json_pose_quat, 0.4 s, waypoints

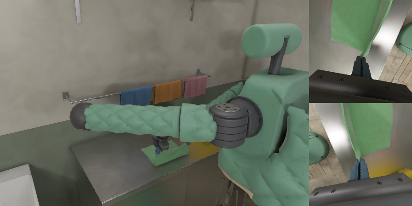R 565 -132 111, 30 -4 -95, 95 -11 31, 4. L 611 95 111, 30 -4 -95, -94 12 -31, 3. Base. Camera -270 881 948, 70 -59 -40, -64 -77 3
{"right": {"position": [0.565, -0.132, 0.111], "rotation": [0.116, 0.739, 0.656, 0.103], "gripper": 0.004}, "left": {"position": [0.611, 0.095, 0.111], "rotation": [0.104, -0.652, 0.742, -0.116], "gripper": 0.003}, "base": [0.000, 0.000, 0.000]}

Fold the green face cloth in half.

{"right": {"position": [0.603, -0.141, 0.128], "rotation": [0.031, 0.747, 0.663, 0.030], "gripper": 0.001}, "left": {"position": [0.652, 0.086, 0.128], "rotation": [0.034, -0.660, 0.750, -0.032], "gripper": 0.002}}
